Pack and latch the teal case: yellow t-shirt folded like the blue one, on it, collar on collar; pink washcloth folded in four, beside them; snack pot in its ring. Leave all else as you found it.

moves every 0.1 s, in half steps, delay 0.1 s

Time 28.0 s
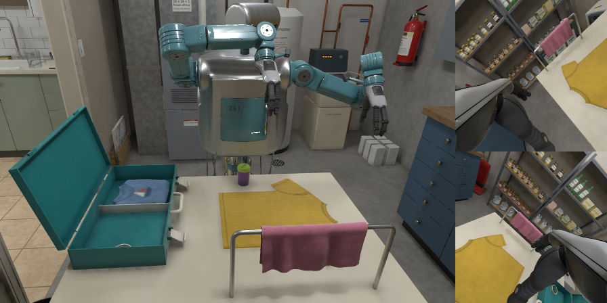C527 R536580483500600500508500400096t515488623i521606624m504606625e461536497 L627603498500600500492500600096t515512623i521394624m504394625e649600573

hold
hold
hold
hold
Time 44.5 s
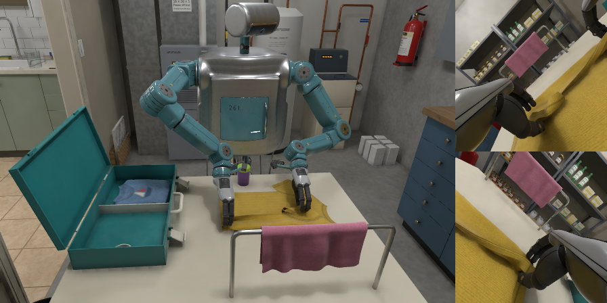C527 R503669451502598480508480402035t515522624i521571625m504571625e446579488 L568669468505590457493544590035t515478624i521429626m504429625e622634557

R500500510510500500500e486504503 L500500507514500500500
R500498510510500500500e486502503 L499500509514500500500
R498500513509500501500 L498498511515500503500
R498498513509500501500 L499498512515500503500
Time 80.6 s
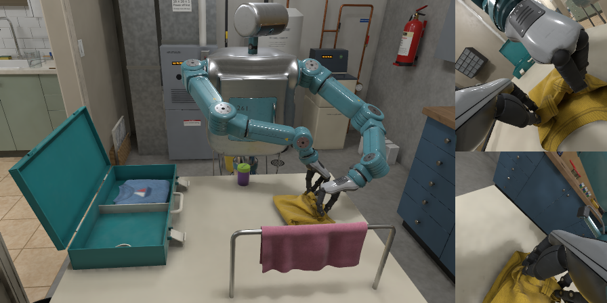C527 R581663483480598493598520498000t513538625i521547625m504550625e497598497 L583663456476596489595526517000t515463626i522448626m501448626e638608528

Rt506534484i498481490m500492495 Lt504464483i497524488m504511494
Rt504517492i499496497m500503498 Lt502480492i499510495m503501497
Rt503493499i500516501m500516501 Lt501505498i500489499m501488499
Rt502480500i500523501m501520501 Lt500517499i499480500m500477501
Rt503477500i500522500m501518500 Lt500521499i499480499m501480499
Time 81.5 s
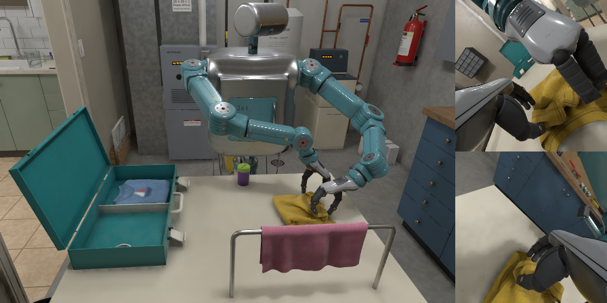C527 R581663483480598493598520498041t515519624i521575625m504574625e497598497 L583663456476596489595526517042t515482624i521425626m504425625e638608528

Lt500499500
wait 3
R500502500499500497500 L500502500499500497500
R502502501501500496500 L500502500499500494500
R503502499500500493500 L502502501501500491500
R504502498500500490500 L504502501501500491500
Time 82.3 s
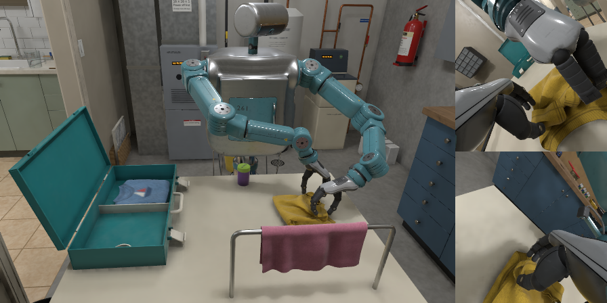C527 R581663483482598493598518498041t515519625i521574625m504575625e496599497 L583663456479597489596523517041t515481624i521426625m504425625e638607527

R506502499500500490500 L504502501501500491500
R506502502500500490500 L504502501502500489500
R507502500500500490500 L506502502502500489500
R508502498501500488500 L509502501502500489500
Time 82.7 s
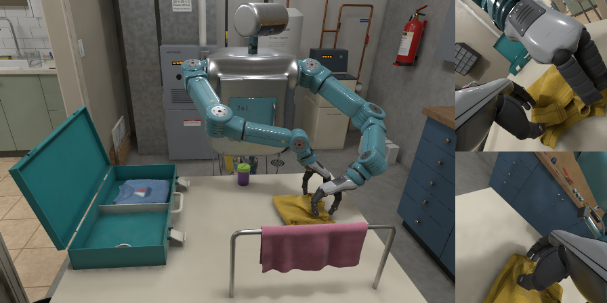C527 R582664483488599493599512498041t515519625i521574625m504575625e494601496 L584664456485598490597517517041t515481624i521426625m504425625e638606527

R512502501501500488500 L512502501503500488500
R513502499499500487500 L513502502502500487500
R514502500499500487500 L513502502502500487500
R514502500499500487500 L515502503502500487500
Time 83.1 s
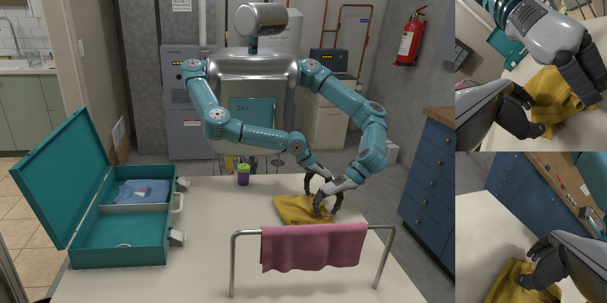C527 R585664483497600493600503498041t515519625i521574625m504575625e493603497 L587665456494599492598508517041t515481624i521426625m504425625e639604526

R517502500499500487500 L516502501502500487500
R520502499500500486500 L521502502502500487500
R526504501500500486500 L524502504503500485500
R529504500500500486500 L527502504503500485500
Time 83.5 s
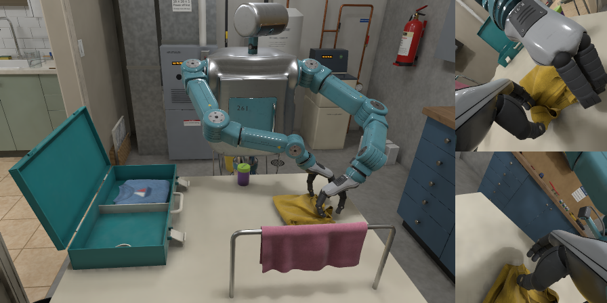C527 R589665483507600493600493498041t515519625i521574625m504575625e492606498 L591665457503600493599498517041t515481624i521426625m504425625e639602525

R530502501500500486500 L529502503502500487500
R530500501499500487500 L532502503503500488500
R530496501500500490500 L532498503502500489500
R528494502500500493500 L530494501501500491500
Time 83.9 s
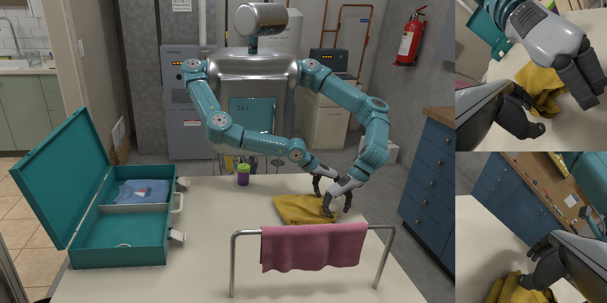C527 R596665483517598493599483498041t515519625i521574625m504575625e495608501 L597665458513599495598488517041t515481624i521426625m504425625e640600525

R521490502 L522490503
R512486501 L512486501501500498500
R503482499 L503482499e506486499
R498482499 L500480500e506486499
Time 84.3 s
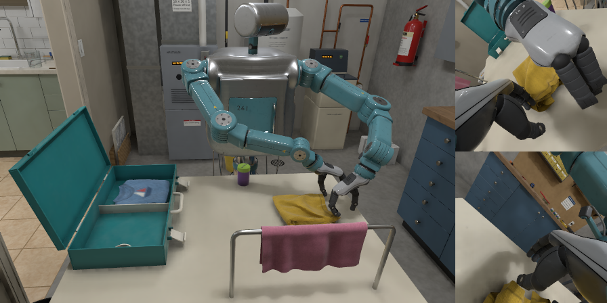C527 R600663483520598493598480498041t515519625i521574625m504575625e499608502 L603663458517598496597483517041t515481624i521426625m504425625e642598526

R497480501499500502500 L497480501499500502500e506490502
R497478501 L497478501
R494478501501500503500 L496476499501500503500
R493476500 L492474497501500503500
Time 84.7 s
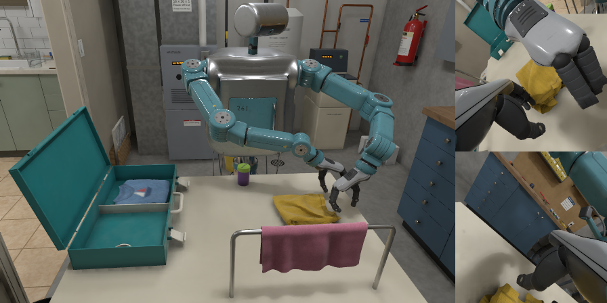C527 R600659483519598492598481498041t515519625i521574625m504575625e498606500 L602659458517598496597484517041t515481624i521426625m504425625e643596526

R493476500 L491476499
R492478502499500502500 L493478500499500502500
R490480500e489482488 L491478499
R492482502 L491482499
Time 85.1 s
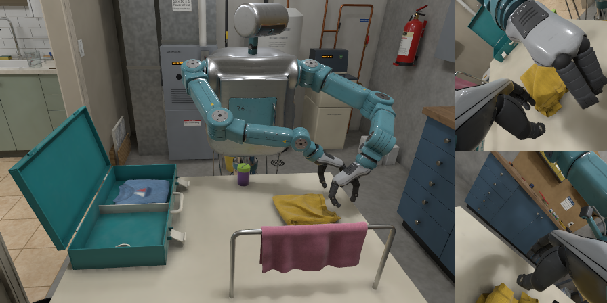C527 R598653484518598492598482498041t515519625i521574625m504575625e495603497 L600653458515599495598486517041t515481624i521426625m504425625e644594526

hold
R498498499502500501500
hold
hold
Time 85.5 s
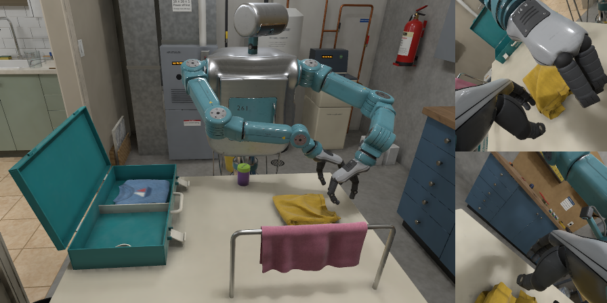C527 R597651483517598493598483498041t515519625i521574625m504575625e494602497 L599651458515599495598486517041t515481624i521426625m504425625e643593526

R487502501t500502500 L487500498t500499500
R474502499t500507499i500497500m500498500 L473500496t500493499i500504499m500502499
R465500498t500502500i500498500 L465498495t500498500i500502500m500502500
R460500499t500505499i500498500 L460500495501500498500t500494499i500504500m500503500
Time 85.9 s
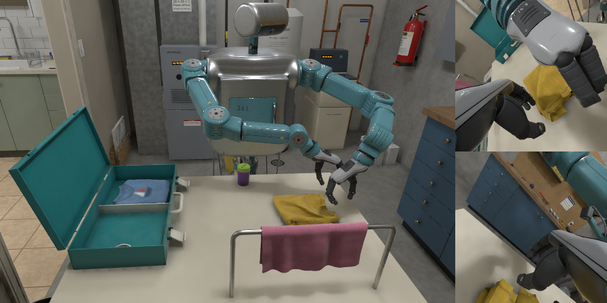C527 R594652483517598492598483498038t515521624i521574625m504574625e492602496 L597652457515599495598486517039t515480624i521426625m504426625e642594525

R455500498501500498500t500498500 L456500494t500501501i500500501m500501501
R451500498 L451500493
R448500498 L448500494499500497500t500503500
R446500497498500499500 L447500493
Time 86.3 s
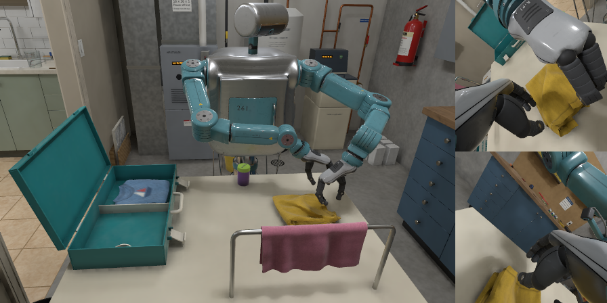C527 R584651483518598493598482498035t515522624i521572625m504573625e478604493 L586652456516599496597485517035t515478625i521428626m504428626e637595519

R446500497 L445498492e472496474
R445502496 L444500493501500498500
R445502496 L446502494
R445504499501500498500 L446504494499500497500
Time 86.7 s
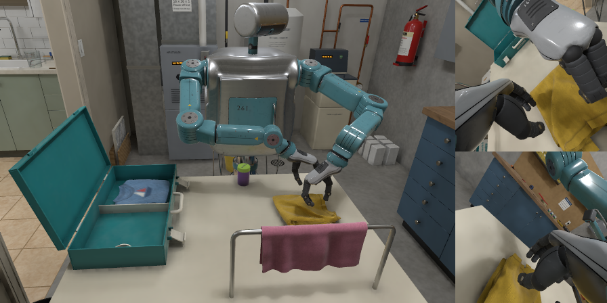C527 R572652482519598492598481498036t515521624i521572625m504573625e466605492 L574652454518598496597483517036t515479624i521428626m504427626e630595514

R448510498e446498502 L446508494499500497500
R448514498 L447514493
R451518498 L451518493501500498500
R453520497 L455520496499500497500
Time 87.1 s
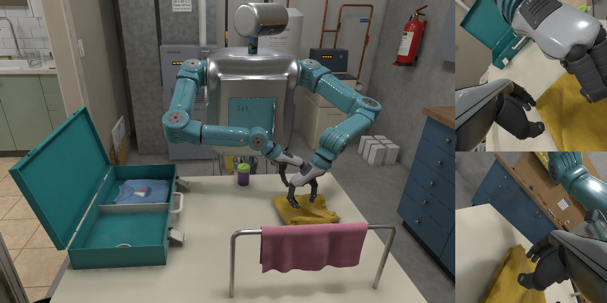C527 R562653482520598492598480498036t515521624i521572625m504573625e458605493 L564653453519598497597481517036t515479624i521428626m504427626e624596510

R458520498501500498500 L457520495
R462520498 L462520496
R468520497 L468518497501500498500
R474516499 L473516496
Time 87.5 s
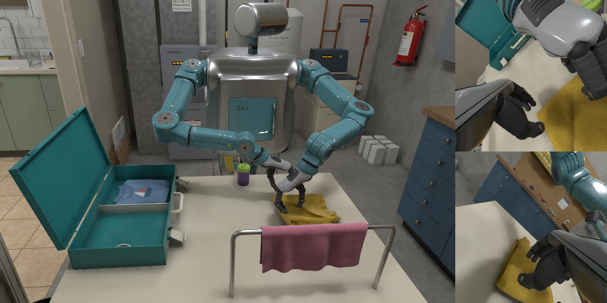C527 R552658481521598492598479498036t515521624i521572625m504573625e447606496 L554658452521598497596480517036t515479624i521428626m504427626e615599506

R484510499 L484510499
hold
L500500500
hold
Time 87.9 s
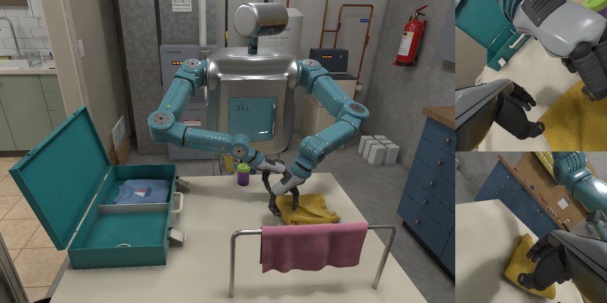C527 R549660481521598493598479498036t515521624i521572625m504573625e446606496 L551660452522598497596479517036t515479624i521428626m504427626e613599506

L500500500
R500506500 L502504501
R500512500500498500500 L506510502
R500516500500496500500 L509516501
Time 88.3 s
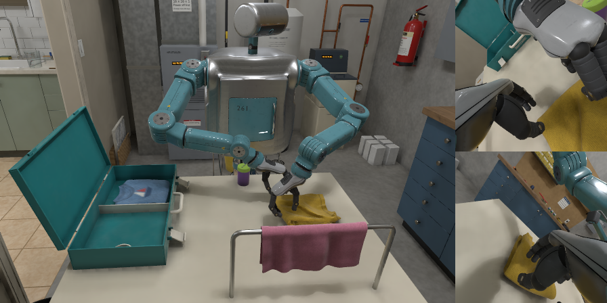C527 R549661481520598493598479498036t515521624i521572625m504573625e446606496 L552660452521598497596479517036t515479624i521428626m504427626e613599506

R501518498 L509518501e505500503
R501520498500498500500 L507520500
R501520498500496500500 L507520500
R502522501 L506522502
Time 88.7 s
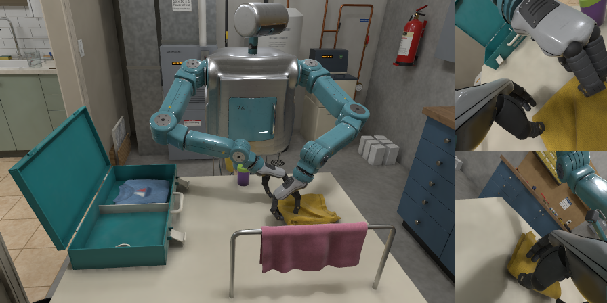C527 R549665481521598493598479500036t515521624i521572625m504573625e447608497 L553664452521598497596479517036t515479624i521428626m504427626e614600506

R502522501 L506522502
R502522501 L504522501
R503520499 L503520499
R503516499 L503516499
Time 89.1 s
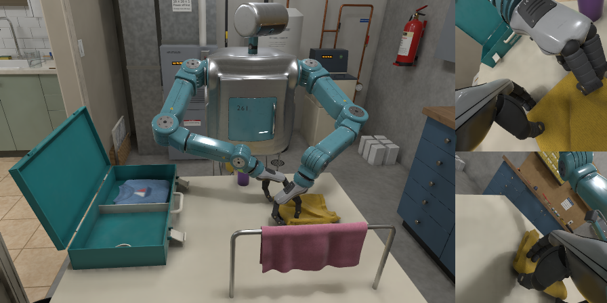C527 R549669481521598493598479501036t515521624i521572625m504573625e448609497 L555669452522598497596479517036t515479624i521428626m504427626e614602507

R503512499 L502514501
R502508501
hold
R500504500 Li500499500
Ri501501500 Lt500500501
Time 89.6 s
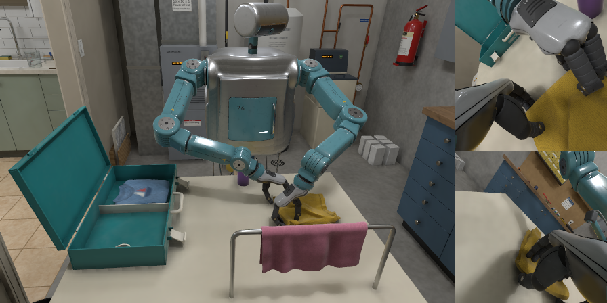C527 R550671481521598493598479501036t515521624i521572625m504573625e449611498 L555671452521598497596479517036t515479624i521429626m504428626e613604508

Li500501500m500502500
R502504501t500504500i500496500m500495500 L503502499t500495501i500505500m500506500
R504502501 L504502501t500494500
R506502502m500495500 L507500500t500493500i500506500m500506500
R506500502t500503500i500496500m500495500 Lt500493500i500506500m500506500
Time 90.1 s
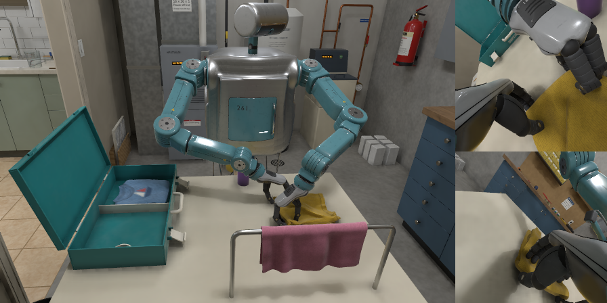C527 R550671481520598493598480501030t515524624i521569625m504569625e449611498 L555671452521598497596479517028t515475625i521433626m504433626e614604508

R504500501t500503500i500496500m500495500 L506498499i500506500m500506500
R506500499i500496500m500495500 L506498499t500494499i500506499m500506499
R507500500t500503500i500496500m500495500 L507500500t500493499i500507499m500507499
R506500502t500504500i500496500m500495500 L507500500t500493499m500506499
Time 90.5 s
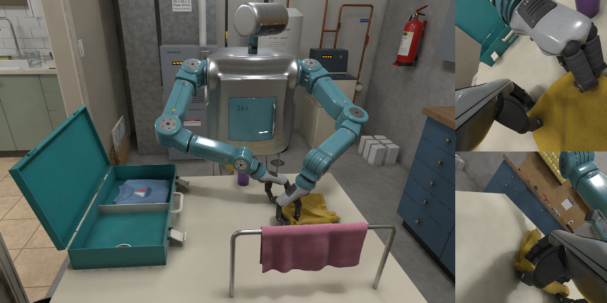C527 R552671481521598493598479501022t515527624i521564625m504563625e451611498 L557671452521598497596479517014t515469625i521440625m504440625e615604508

R504500501i500496500m500495500 L507500500i500505500m500505500
R504500501t500504500i500495500m500494500 L507500500t500494500i500504500m500505500
R507500500t501504500i500495500m500494499 Lt500494500i500505500m500506500
Rt501504500i500495500m500494499 L504500501t500495499i500506500m500507499
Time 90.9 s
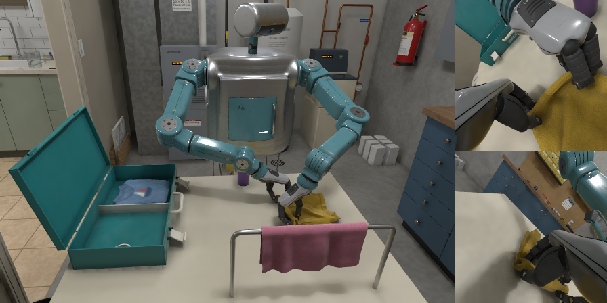C527 R553671481521598493598479501014t514530624i521560625m504559626e451611497 L558670452522598497596479517008t515467625i521443626m504444626e616603509

R503502499t501505500i500495500m500494499 L504500501t500498499i500506500m501508499
Rt501505500i500494500m500494500 Li500508499m501508499
Rt501506500i500494500m500494500 Lt500493498i500505498m501503498
R500502500t501507499i500493499m500493499 Lt501478494i499511496m500506496
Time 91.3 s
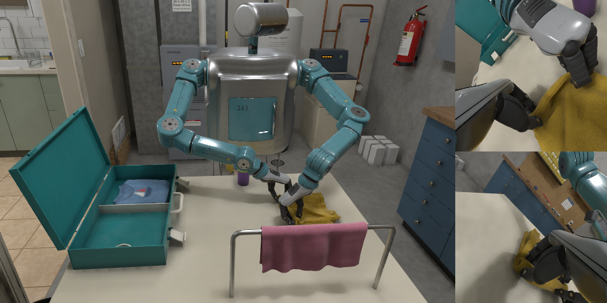C527 R554671481521598493598479501008t514532625i521555626m504554626e452611497 L558670453521598497596479517007t515470626i521448626m504449627e616603509

R500502500500500500500t501503499i500492498m500498499 Lt503466488i498517492m501509494
Rt501513497i499491497m501494497 Lt504461483i497523489m501513493
Rt503525491i498484493m501490495
Rt505536485i497478489m501486493
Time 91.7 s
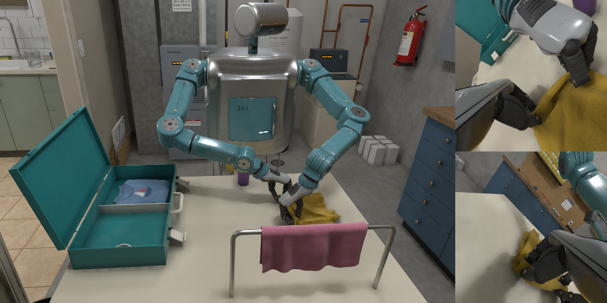C527 R554670481521598493598479501006t514532625i521552626m504553627e452611497 L559670453522598497596479517003t515466626i522448626m507448626e616603509

Rt505537483i498476488
Lt504462482
Rm504487493 Li497521489
hold
R500500500 L503498499
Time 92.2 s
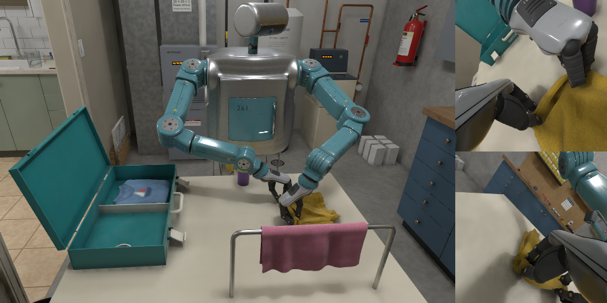C527 R554670481521598493598479501003t514533625i522552626m501551626e452611497 L558670453522598497596479517003t515467626i521450626m509449626e616603509

R502492501 L503490499
R504484501 L506480499
R507478500 L507476500
R509472501 L507474500
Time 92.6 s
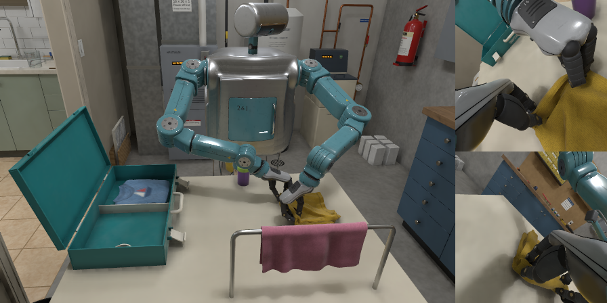C527 R554668481521598493598479501003t514533625i522552626m501551626e452611497 L559668453521598497596479517003t515467626i521450626m509449626e617602509

R507470500 L507470500
R507468500 L507468500
R509468501e505480489 L507468500
R512466501 L509466501
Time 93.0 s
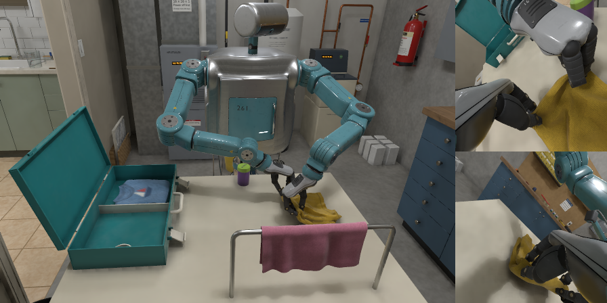C527 R556662482521598493598479501003t514533625i522552626m501551626e453608496 L561661453521598497596479517003t515467626i521450626m509449626e620600509

R512464501 L509464501
R511462502 L509462501
R509460501 L507460500
R509460501 L507460500e513476499
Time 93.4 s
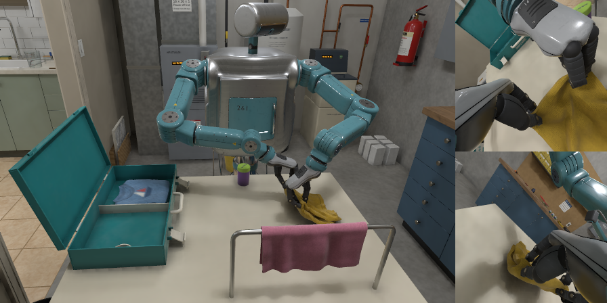C527 R558654482521598493598479501003t514533625i522552626m501551626e454604494 L563653453521598497596479517003t515467626i521450626m509449626e622596509

R512458501501500503500 L510458500499500504500e516476501
R513458502500500507500 L512456501498500506500
R513454502500500507500t505537483 L512456501498500506500
R513454502500500507500 L509456501500500507500
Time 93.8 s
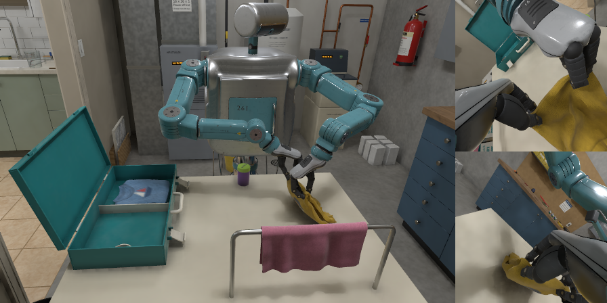C527 R561643482517598493598483501003t514533625i522552626m501551626e457598490 L565643453518598496597483517003t515467626i521450626m509449626e627591510

R513454502500500507500i497476488 L510454500500500507500
R512454503500500507500 L510454500500500507500
R511454502500500507500 L509454501498500506500
R507454500500500507500 L506454502497500508500
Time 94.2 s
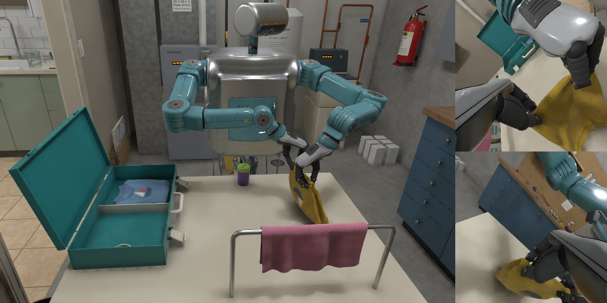C527 R563633482512599493599488501003t514533625i521552626m501551626e462591488 L567633453513599495598488517003t515467626i521450626m509449626e630588511

R504454501500500510500m504487493 L504454501499500509500
R502454501500500510500 L500454500500500510500
R497452501499500512500e515454493 L496454499499500512500
R493454500499500512500e512452493 L491454499498500513500
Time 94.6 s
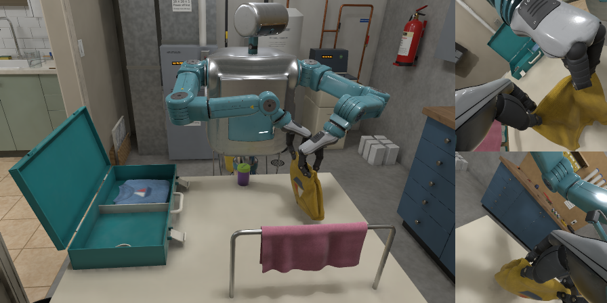C527 R564625483506600493600494501003t514533625i521552626m501551626e465586487 L567624453507600494598495517003t515467626i521449626m509449626e631586512

R488454499501500513500i497476488 L487454498497500512500
R487456498501500513500 L485456497498500511500e501484498
R487456498499500512500m504487493 L482458498499500512500
R484460499499500512500 L481462499499500512500
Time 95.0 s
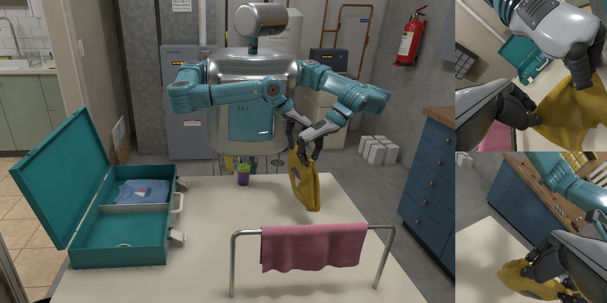C527 R560614482496600493600504501003t514533625i522551626m501551626e467574486 L563613453497600492598505517002t515466626i521449626m509449626e632583512

R482466498499500512500 L481466499498500511500
R481468499500500510500 L479468498498500511500
R479470498502500508500 L477472499499500509500
R478472497500500507500 L477474499500500507500
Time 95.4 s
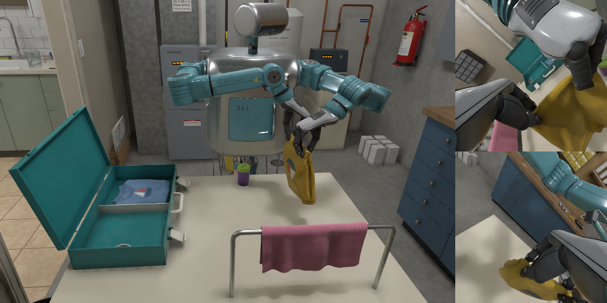C527 R557607482490599493599511502003t514533625i522551626m501550626e467570486 L559607453490599491598511517002t515466626i521449626m509449626e631582511

R475474498500500507500 L475474498498500506500
R474478499500500507500 L475476498498500506500
R474480499500500507500 L475480498498500506500
R473482496500500507500 L475482498498500506500
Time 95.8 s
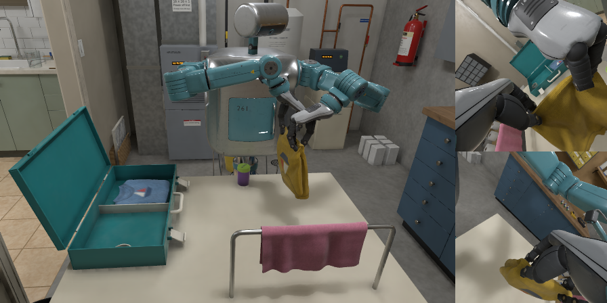C527 R551602482485599493599516502003t515533625i522551626m501550626e465566486 L553602452486598490597516517002t515466626i521449626m509449626e628581509

R475484498501500506500 L475484498498500506500
R477484499499500504500 L477484499499500504500
R477486499499500504500 L479486498499500504500
R481490499499500504500 L482490498499500504500
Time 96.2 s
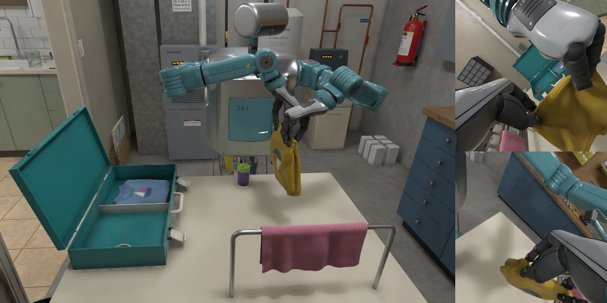C527 R545599481481598492598519501003t515533625i522551626m501550626e462564487 L548598452482598490597519517002t515466626i521449626m509449626e626580507

hold
hold
R500500500 L500500500
hold
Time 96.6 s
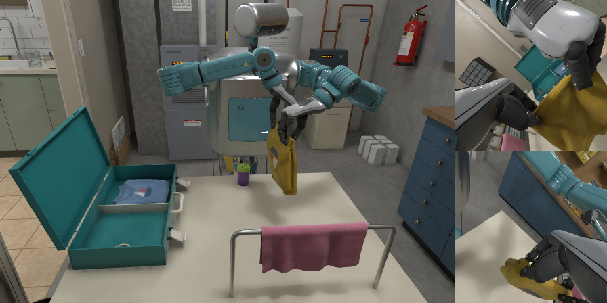C527 R544598481480598492598520502003t515533625i522551626m501550626e461563487 L546598451481598490596521517002t515466626i521449626m509449626e624580507

hold
hold
hold
B499498497
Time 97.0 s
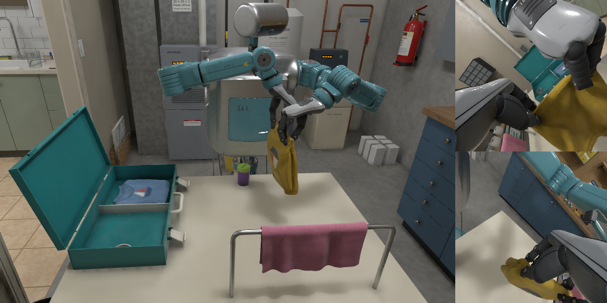C527 R544598481480598492598520502003t515533625i522551626m501550626e461563487 L546598451481598490596521517002t515466626i521449626m509449626e624580507

B497491486
B495482471
B492473457
B489466446
